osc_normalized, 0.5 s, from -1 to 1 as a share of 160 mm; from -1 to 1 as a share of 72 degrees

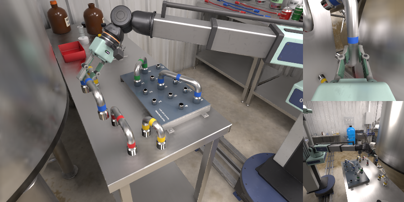R 834 -441 192, 74 19 -64, 65 4 76, 23. Base. Camera 910 164 556, -36 -68 -64, -87 48 -2

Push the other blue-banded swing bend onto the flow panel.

[-0.245, -0.027, 0.039, 0.002, -0.002, 0.040, 0.99, 0.000, 0.000, 0.000]
